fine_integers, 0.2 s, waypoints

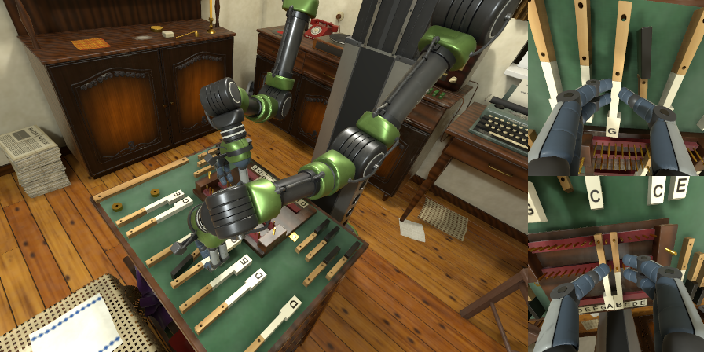R 498 -45 873, 2 -6 -100, -1 -100 6, 19, tips 0 -18 145, 12 18 146, -12 18 146. L 664 72 820, 1 0 -100, -1 -100 0, 6, tips 0 11 144, 12 -12 146, -12 -12 146. Base. Camera 869 364 1397, -58 -47 -66, -70 71 11
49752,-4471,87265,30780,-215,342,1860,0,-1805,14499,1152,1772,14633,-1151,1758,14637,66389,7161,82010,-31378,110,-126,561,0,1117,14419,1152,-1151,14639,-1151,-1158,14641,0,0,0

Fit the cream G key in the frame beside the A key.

55593,-7323,87584,30973,-219,293,1980,0,-1877,14534,1152,1755,14627,-1151,1873,14635,62005,5879,86214,-31185,111,-75,0,0,-1706,12741,1152,1247,13439,-1151,1240,13441,-3,2,-3
